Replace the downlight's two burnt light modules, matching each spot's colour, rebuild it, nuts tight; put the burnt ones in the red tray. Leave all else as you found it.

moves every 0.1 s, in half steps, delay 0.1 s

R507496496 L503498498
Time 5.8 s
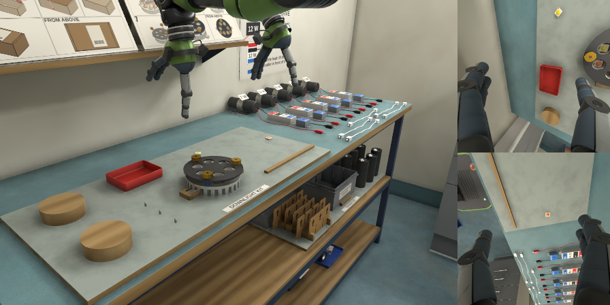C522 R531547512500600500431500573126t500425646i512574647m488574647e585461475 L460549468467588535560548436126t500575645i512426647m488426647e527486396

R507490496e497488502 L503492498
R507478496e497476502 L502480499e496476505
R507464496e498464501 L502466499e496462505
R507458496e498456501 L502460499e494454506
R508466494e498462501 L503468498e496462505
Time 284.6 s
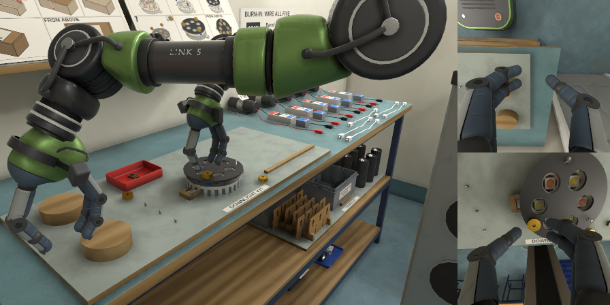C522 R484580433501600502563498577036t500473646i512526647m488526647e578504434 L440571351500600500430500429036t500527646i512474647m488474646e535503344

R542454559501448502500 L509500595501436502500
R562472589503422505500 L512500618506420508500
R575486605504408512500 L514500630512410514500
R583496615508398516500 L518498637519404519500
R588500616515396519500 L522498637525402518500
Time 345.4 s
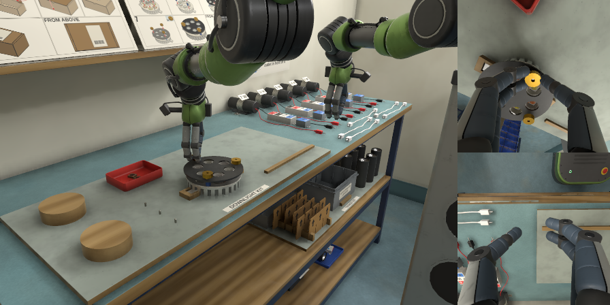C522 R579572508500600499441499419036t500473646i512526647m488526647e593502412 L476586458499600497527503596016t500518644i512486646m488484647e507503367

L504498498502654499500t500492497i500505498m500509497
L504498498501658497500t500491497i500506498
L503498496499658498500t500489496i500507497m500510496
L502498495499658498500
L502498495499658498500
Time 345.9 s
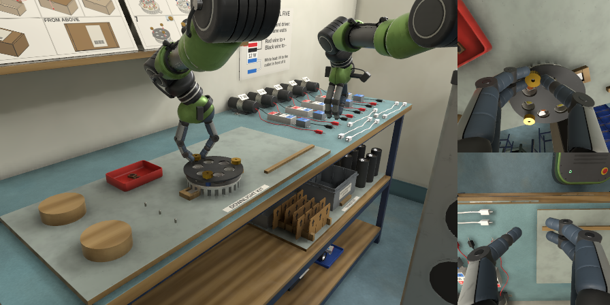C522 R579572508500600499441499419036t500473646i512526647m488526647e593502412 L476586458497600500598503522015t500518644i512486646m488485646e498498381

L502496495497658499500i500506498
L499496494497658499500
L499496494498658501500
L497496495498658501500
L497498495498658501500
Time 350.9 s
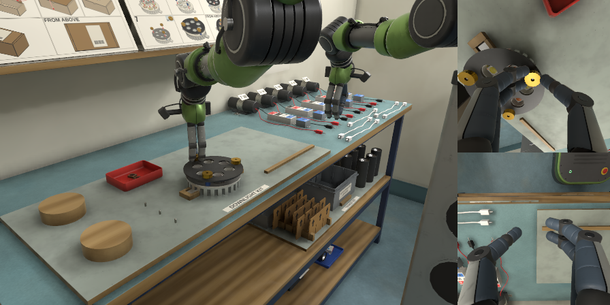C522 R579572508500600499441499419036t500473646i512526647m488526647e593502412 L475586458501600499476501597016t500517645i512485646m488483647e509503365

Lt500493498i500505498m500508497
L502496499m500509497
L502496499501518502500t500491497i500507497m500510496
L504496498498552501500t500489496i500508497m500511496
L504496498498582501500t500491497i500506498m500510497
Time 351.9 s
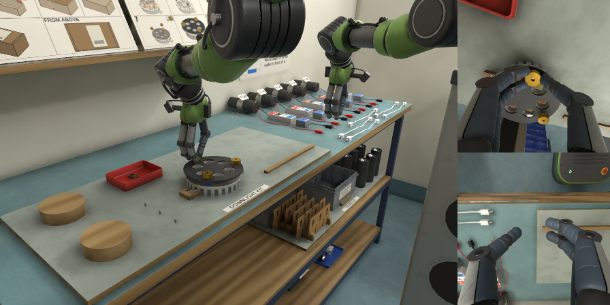C522 R579572508500600499441499419036t500473646i512526647m488526647e593502412 L476586458498600498557503582016t500518645i512486646m488484647e505502370

L504498495499658498500
L503496496499658498500t500489496m500510496
L502496495499658498500
L502496495497658499500
L499496494497658499500
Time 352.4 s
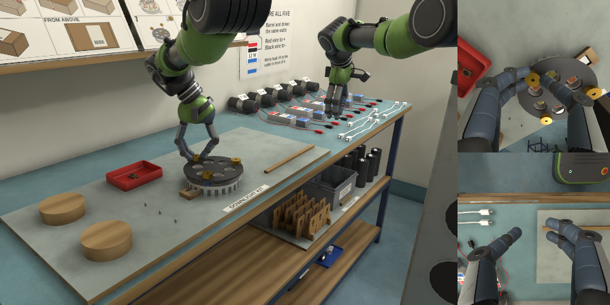C522 R579572508500600499441499419036t500473646i512526647m488526647e593502412 L476586458497600501599503486015t500517645i512486646m488484646e496495387

L499496494497658499500
L497496495497658499500
L497496495498658501500
L496496497498658501500
L496496497499658503500
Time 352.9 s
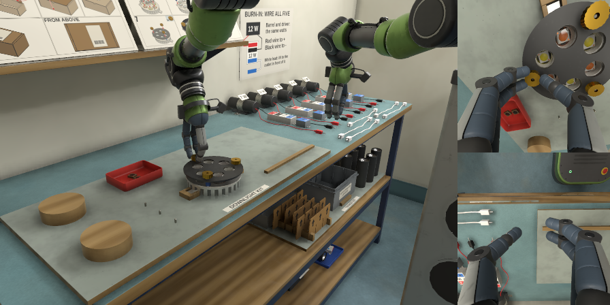C522 R579572508500600499441499419036t500473646i512526647m488526647e593502412 L476586457500600503532503405015t500517645i512486646m488484646e495487401

L496496497499658503500
L496496500499658503500
L496496500499658503500
L496496502499658503500
L498496501501658502500
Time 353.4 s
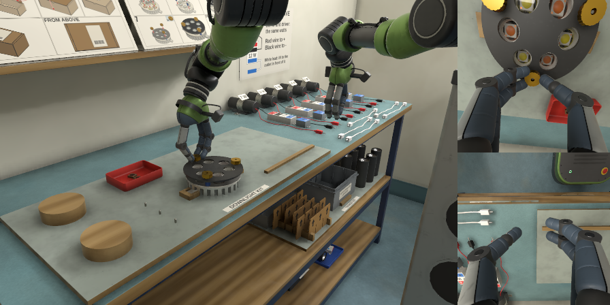C522 R579572508500600499441499419036t500473646i512526647m488526647e593502412 L476586457502600502429503429015t500517645i512486646m488484646e504493394

L498496501501658502500
L498496501502658504500
L501496502502654504500
L501496502504646503500
L501496502504630503500t500492497i500505498m500507497
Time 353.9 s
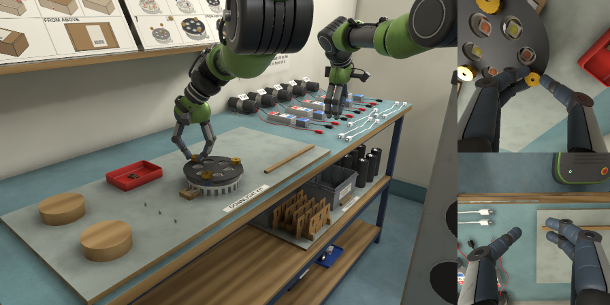C522 R579572508500600499441499419036t500473646i512526647m488526647e593502412 L475586458503600498405503531015t500517645i512486646m488484646e509501375

L500494500504588503500t500498499i500501499m500502499
L500494500504538503500t500501500i500499500m500499500
L501494497501472502500t500502500i500498500m500498500
L501496497500420500500t500503500i500498500m500498500
L501498497499380498500
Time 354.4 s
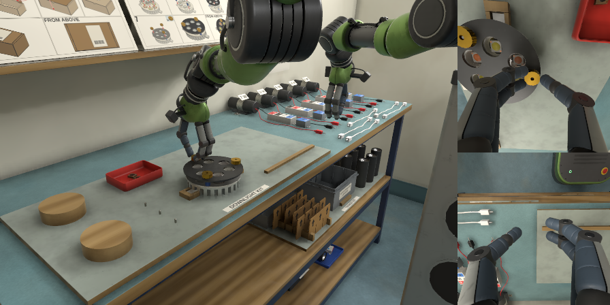C522 R579572508500600499441499419036t500473646i512526647m488526647e593502412 L475585458501600499423502564019t500519645i512483646m488482647e510503367

L498500496500358500500
L498500496500348500500i500498500m500498500
L499498494499342503500
L501496493498342501500i500498500
L501496493498340501500
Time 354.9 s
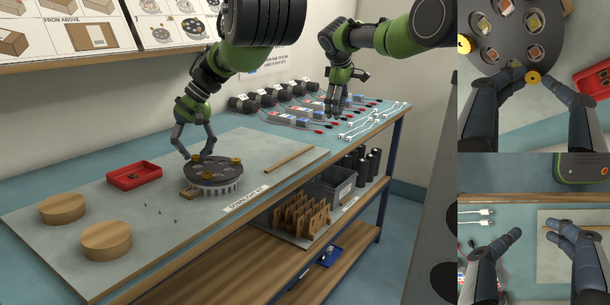C522 R579572508500600499441499419036t500473646i512526647m488526647e593502412 L476585458502600502409503460024t500521645i512481646m488479647e507497385

L501498493497342499500t500501501
L502498495496340497500
L503498494496342497500i500499501
L503496494496342497500
L503496494498342496500
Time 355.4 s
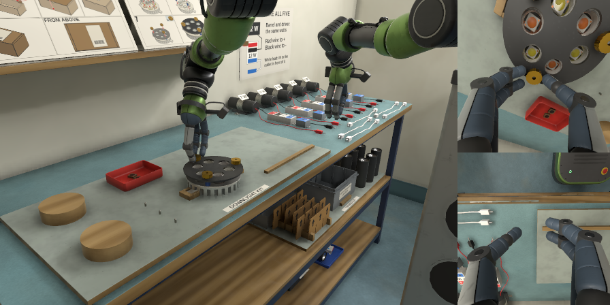C522 R579572508500600499441499419036t500473646i512526647m488526647e593502412 L476585458499600503484503401025t500522646i512480646m488479647e501490399

L503496494498340496500
L504498495500340496500
L504498495500340496500
L504498498503342496500
L504498498503342496500
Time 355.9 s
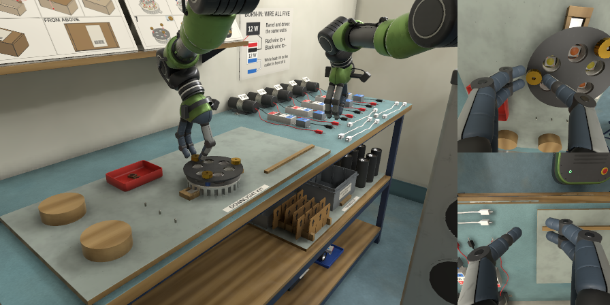C522 R579572508500600499441499419036t500473646i512526647m488526647e593502412 L476585458497600501582503442026t500522646i512479647m488479647e494489398

L504498498503342496500
L502498499503340496500
L502498499503340496500
L502498499504340498500
L502500499504342498500
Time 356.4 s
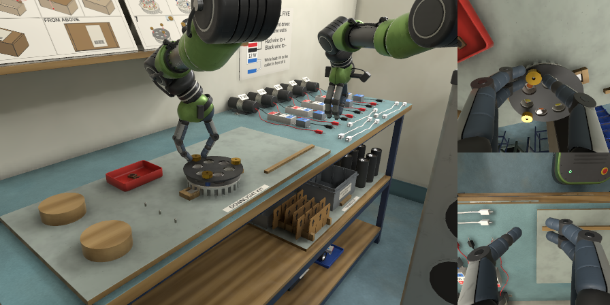C522 R579572508500600499441499419036t500473646i512526647m488526647e593502412 L476585458498600498588503547026t500522646i512479647m488479647e498498381

L500500500504346500500t500499500i500502500m500501500
L500500500504356500500t500495500i500506500m500505500
L498498501505372502500
L498498501505384502500t500499500i500506500m500505500
L498498501504412503500t500498499i500502499m500501499
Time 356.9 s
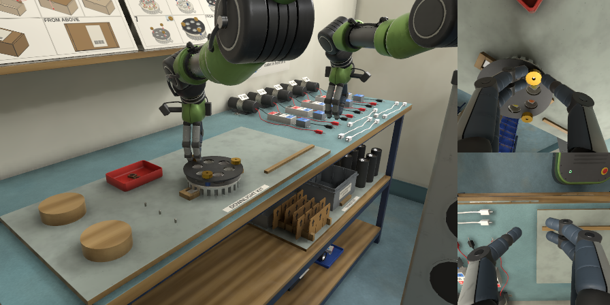C522 R579572508500600499441499419036t500473646i512526647m488526647e593502412 L476585458501600497506503600019t500520646i512484647m488483647e507503367

L500498500504446503500t500494498i500503499m500503499
Lt500488496i500506497m500507497
Lt500488496i500507497m500509497
Lt500492497i500506498m500508497
Lt500492497i500506498m500509497
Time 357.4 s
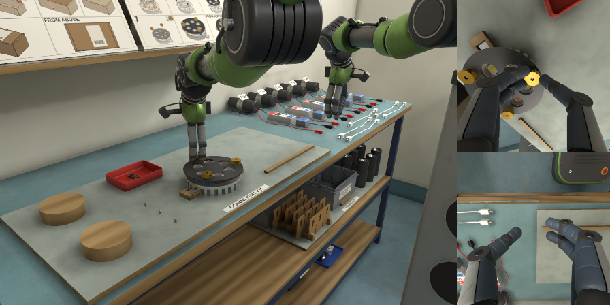C522 R579572508500600499441499419036t500473646i512526647m488526647e593502412 L475585458500600499475501597016t500517645i512486646m488483646e509503365

L504498498500508500500
L504500498500538500500
L504500498500570500500
L505500497500598500500t500490496i500508497m500509497
L505500497500620500500t500488496m500510497
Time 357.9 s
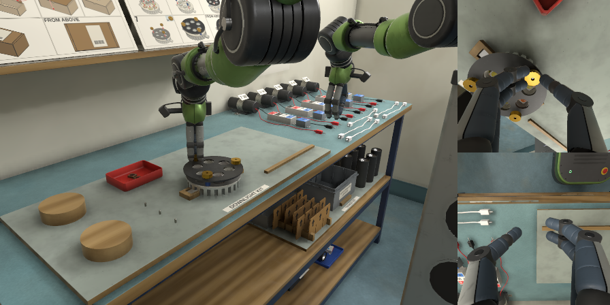C522 R579572508500600499441499419036t500473646i512526647m488526647e593502412 L476585458499600498498502600016t500517645i512486646m488484646e508503365

L505500497500636500500i500509497
L504500495499650498500
L504500495501656497500t500488495m500510496
L504500495501658497500i500508497
L503500494499658498500
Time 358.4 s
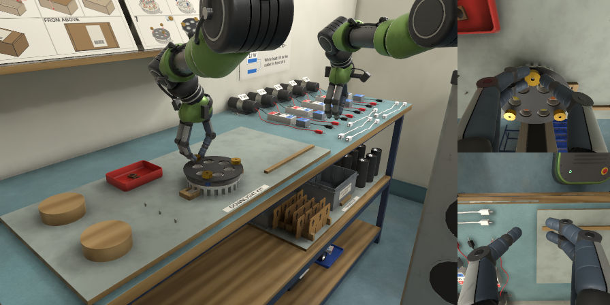C522 R579572508500600499441499419036t500473646i512526647m488526647e593502412 L476586458497600499582503558015t500517645i512486646m488484646e502500375

L503498494499658498500
L503498492497658499500
L501498493497658499500
L501498493497658499500
L499498494497658499500
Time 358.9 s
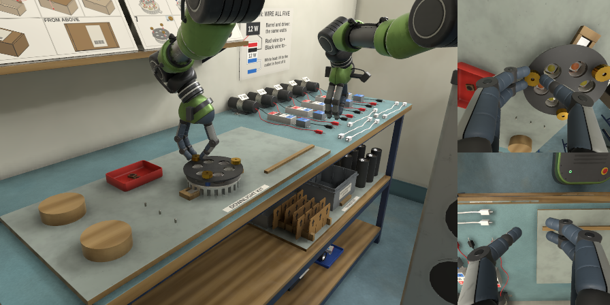C522 R579572508500600499441499419036t500473646i512526647m488526647e593502412 L476586458497600502588503453015t500517645i512486646m488484646e495492393

L499498494497658499500
L497498495498658501500
L497498495498658501500
L496498497499658503500
L496498497499658503500
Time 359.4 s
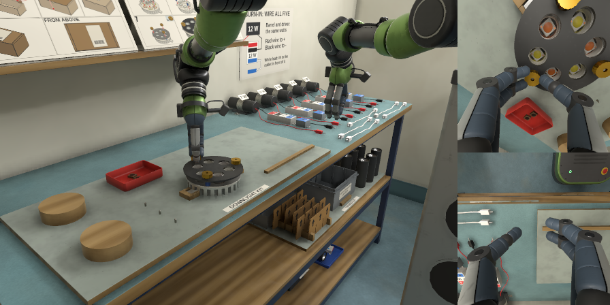C522 R579572508500600499441499419036t500473646i512526647m488526647e593502412 L476586457501600503497503400015t500517644i512486646m488484646e498487401

L496500497499658503500
L497500499499658503500
L498500501499658503500
L498498501502658504500
L498498501502658504500
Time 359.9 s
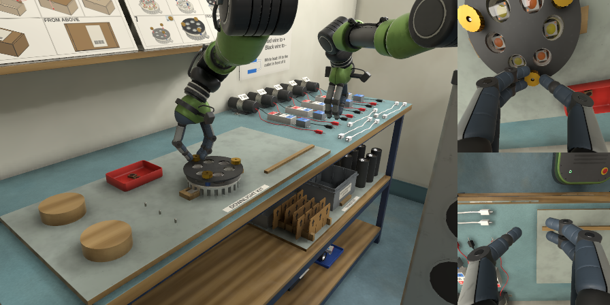C522 R579572508500600499441499419036t500473646i512526647m488526647e593502412 L476586457503600500409503458015t500517644i512486646m488484646e506496388

L501498502504656503500
L501498502503650501500
L503498501503640501500t500490497
L501498502504606503500t500495499i500503499m500504499
L503498501505564502500t500500499i500499500m500499500
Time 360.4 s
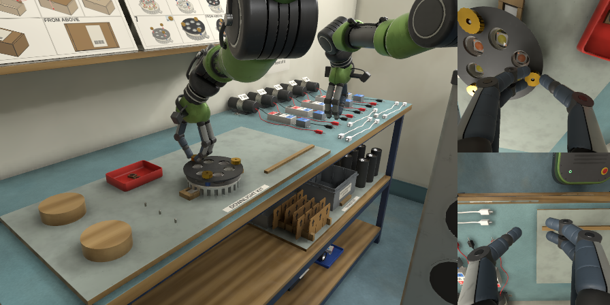C522 R579572508500600499441499419036t500473646i512526647m488526647e593502412 L475586458502600497419503558015t500517645i512487646m488484646e509502371

Lt500501499i500498500m500498500
Lt500503500i500497500m500497500
L502498499t500502500
L500498500502498499500i500498500
L501498497500470500500
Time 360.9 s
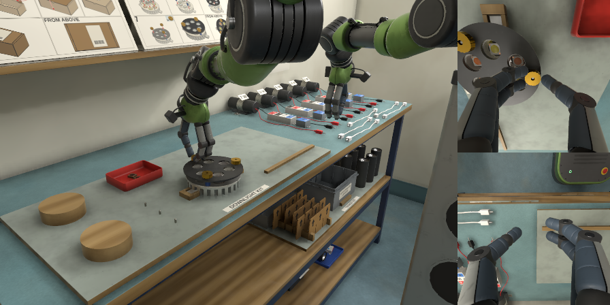C522 R579572508500600499441499419036t500473646i512526647m488526647e593502412 L476586458501600499431501573022t500520645i512483646m488481646e510503367

L501498497499430498500t500499500
L501498497499392498500
L499498498500366500500t500500501i500497500
L498498496501352502500
L499498498501344502500
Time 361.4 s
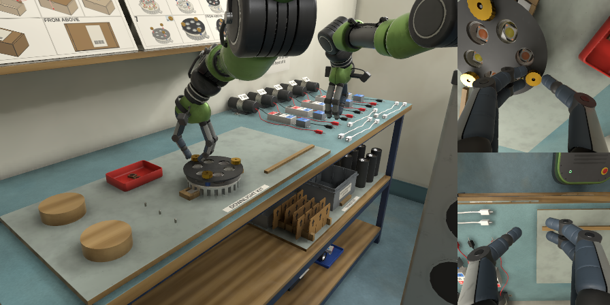C522 R579572508500600499441499419036t500473646i512526647m488526647e593502412 L476586458503600500403503522023t500521645i512481646m488480646e509502373

L501496497499342503500i500499500
L501496497498340501500t500501500m500499500
L502496495497342499500
L502496495497342499500
L502496495498342496500
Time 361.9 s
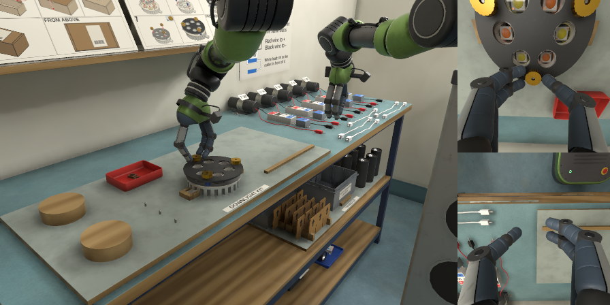C522 R579572508500600499441499419036t500473646i512526647m488526647e593502412 L476586457501600503436503423025t500521646i512480646m488480646e505494391

L503496496498342496500i500499500
L503498496498340496500
L504498495498340496500
L505498497501340497500
L504496498501342497500
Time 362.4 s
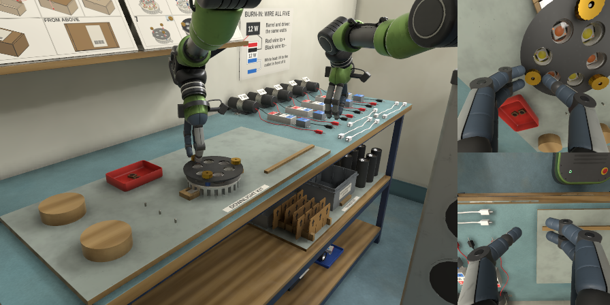C522 R579572508500600499441499419036t500473646i512526647m488526647e593502412 L476586457498600502541503409026t500522646i512479646m488479646e496486402

L504498498503342496500
L503498501503342496500
L503498501503340496500
L501498502504340498500
L501498502505340497500
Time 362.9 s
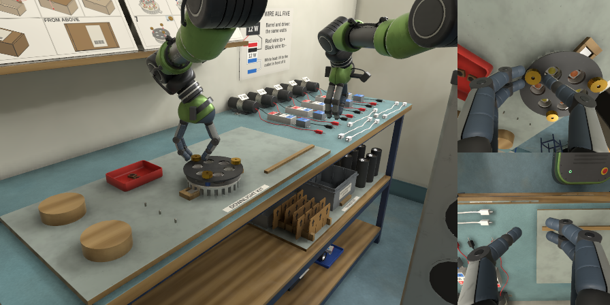C522 R579572508500600499441499419036t500473646i512526647m488526647e593502412 L476586457497600499600503495026t500522646i512479646m488479646e495493390

L501498502506340499500
L501496502506340499500
L501498502504344500500
L499498503504350500500t500495500i500505500m500504500
L499498503504364500500
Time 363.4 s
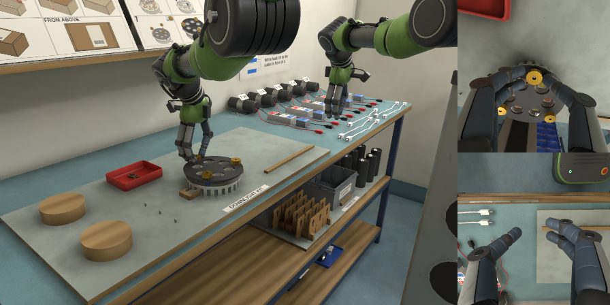C522 R579572508500600499441499419036t500473646i512526647m488526647e593502412 L476586457499600496549504587026t500522646i512479646m488479646e503501372

L499498503505378502500t500499500m500504500
L498498501505398502500t500501499i500505500m500505500
L498496501506432503500t500497499i500501500m500501500
Lt500493498i500502499m500502499
Lt500488497i500505498m500505498
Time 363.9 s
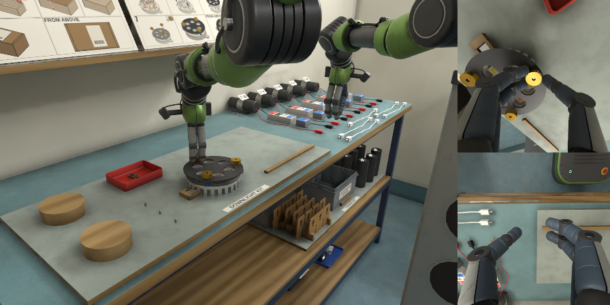C522 R579572508500600499441499419036t500473646i512526647m488526647e593502412 L476586458501600498478502597019t500520645i512484647m488484647e509503365

Lt500486495i500509496m500510496
L502498499500500500500
Lt500487495i500510496m500511496
L501498497500524500500t500477489i500518492m500518492
L501498497500556500500t500467481i500526487m500526487
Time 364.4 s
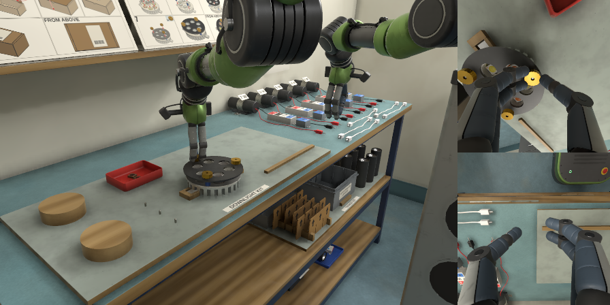C522 R579572508500600499441499419036t500473646i512526647m488526647e593502412 L476586458500600498476502597015t500517645i512485646m488485646e509503365

L501498497500588500500t500467480m500526487
L501498497500612500500i500526487
L501496497500630500500t500468481m500524488
L503496496502640499500
L503496496502646499500
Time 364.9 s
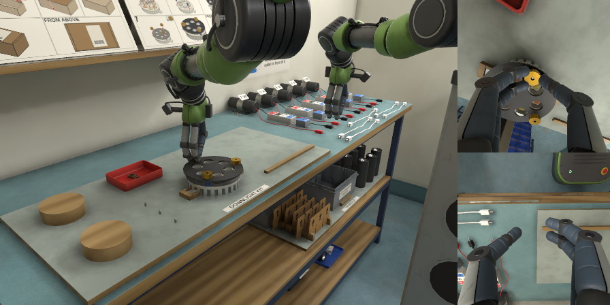C522 R579572508500600499441499419036t500473646i512526647m488526647e593502412 L476586458498600497541503591013t500516644i512485646m488486645e506502368

L501496497501646497500
L501496497501646497500
L501496497501646497500
L501496497499646498500
L500496496499646498500
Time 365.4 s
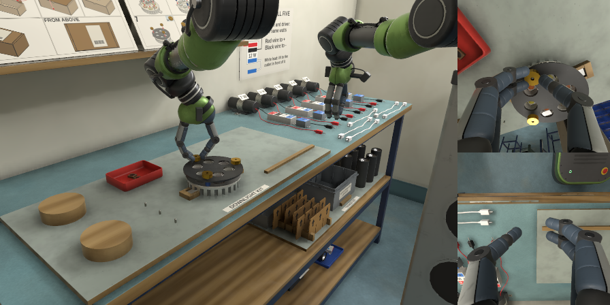C522 R579572508500600499441499419036t500473646i512526647m488526647e593502412 L476586458497600500599503514013t500516644i512485646m488486645e498497382

L500496496497646499500
L500496496497646499500
L499496498497646499500
L499496498497646499500
L499496498498646501500
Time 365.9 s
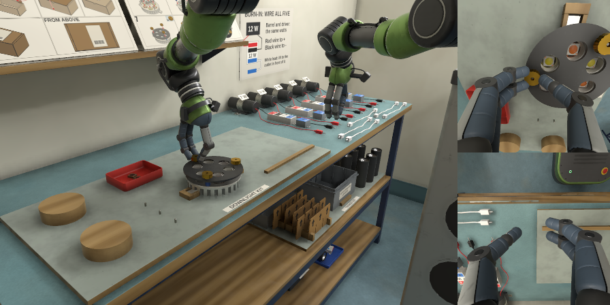C522 R579572508500600499441499419036t500473646i512526647m488526647e593502412 L476586457498600503564503423013t500516644i512485646m488486645e494488398

L499496498498646501500
L499496498498646501500
L499496498498646501500
L499496498499642503500
L499496498497618504500
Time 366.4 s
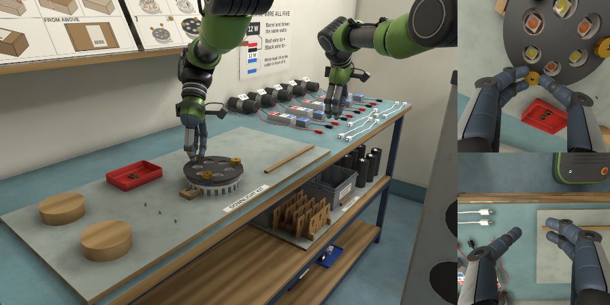C522 R579572508500600499441499419036t500473646i512526647m488526647e593502412 L476586457502600503460503408013t500516644i512485646m488486645e502490397

L501496497497592504500
L501496497499570503500
L501496497501562502500
L501496497501558502500t500469483i500528486
L501498497501558502500
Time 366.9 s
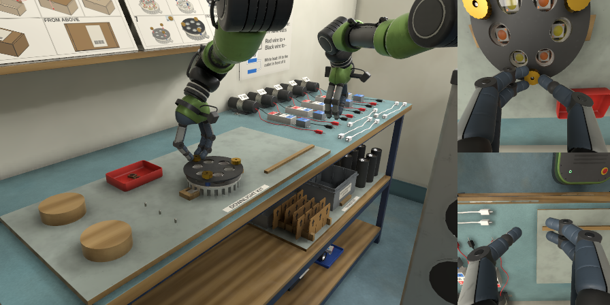C522 R579572508500600499441499419036t500473646i512526647m488526647e593502412 L475586458502600501421502439012t500515643i512484646m488487645e505495391

L501504493498556501500i500526487m500521489
L501504493500556500500
L501506493500558500500
L501506493500556500500
L501506493500546500500
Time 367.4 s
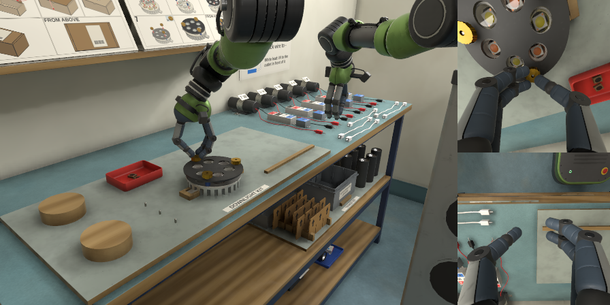C522 R579572508500600499441499419036t500473646i512526647m488526647e593502412 L475585458501600501404502473005t500510641i512485646m488489645e508498384

L501504493498534501500
L501506493498526501500
L501506493498522501500
L500506491500522500500
L498506492500522500500
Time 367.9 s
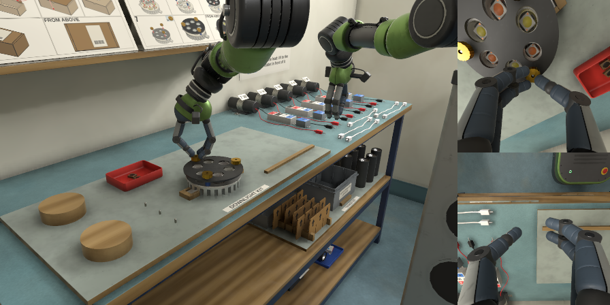C522 R579572508500600499441499419036t500473646i512526647m488526647e593502412 L476585458501600500400501494005t500510642i512485646m488489645e509499380

L499498498500498500500
hold
hold
hold
hold
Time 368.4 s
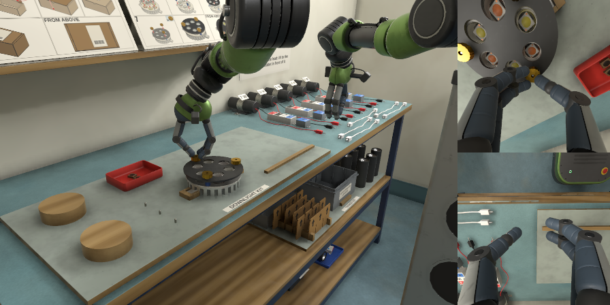C522 R579572508500600499441499419036t500473646i512526647m488526647e593502412 L475585458501600500400501495006t500510642i512485646m488489645e509500379

hold
Lt500482490i500518491m500514492
Lt500500499i500503498m500499499
Lt500515503i500491500m500487501
Lt500518504i500488501m500484502
Lt500521504i500487501m500484502
L501500497t500510502i500493501m500492501
Lt500502500i500498500m500498500
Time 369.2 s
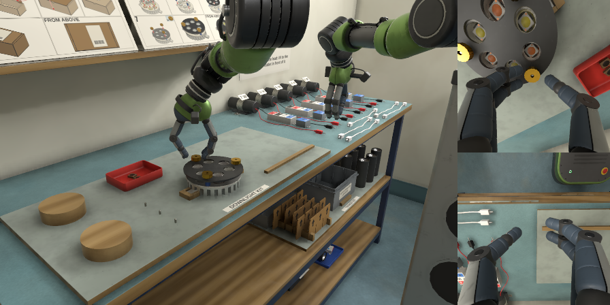C522 R579572508500600499441499419036t500473646i512526647m488526647e593502412 L475585458501600500400501495036t500528645i512474646m488475646e509500379

hold
L501498497i500501500
L501496497
L501488497
L501478497
L501472497
L501474497
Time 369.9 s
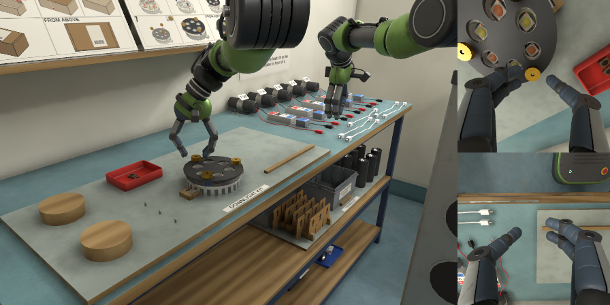C522 R579572508500600499441499419036t500473646i512526647m488526647e593502412 L475583458501600501400501495037t500528645i512474646m488474646e509500379

L501480497
hold
hold
hold
L499478498
